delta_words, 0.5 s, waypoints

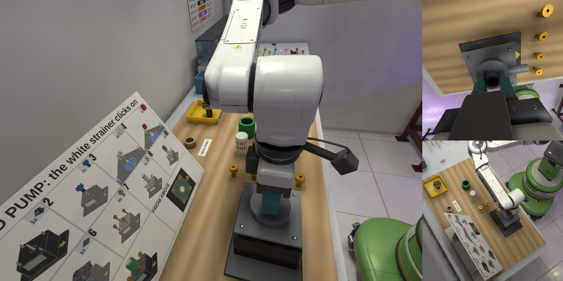R 79 344 237, 0 100 0, 28 0 96, 31. Base. Camera 494, -6 63 77, 100 10 0

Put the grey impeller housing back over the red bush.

R down 9 close 12
